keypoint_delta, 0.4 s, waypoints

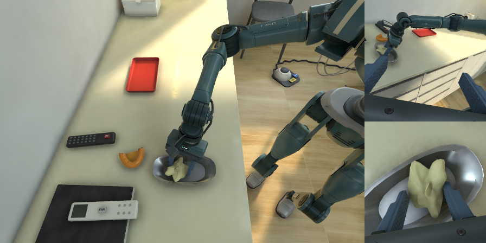R -23 591 222, -23 91 -34, -92 -9 38, 53. L 397 329 96, -70 25 67, 69 0 72, 110. Camera 1478, -2 83 56, 100 3 0

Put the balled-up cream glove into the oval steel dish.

R500500500529502489472497512
